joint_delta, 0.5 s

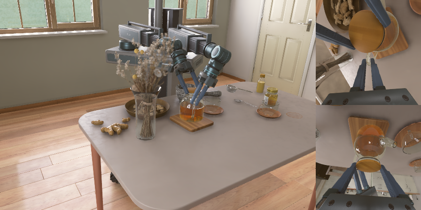R joints -52 56 88 6 -50 -10, 461 393 161, 32 56 -76, -87 50 0, 71. L joints 39 74 65 27 -91 -7, 536 424 130, 27 -36 -89, -46 76 -45, 13. Torso joints 604. Camera 1654 698 584, -86 -35 -38, -38 92 2

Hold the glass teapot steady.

R499505504492473505490 L501500500501499498496
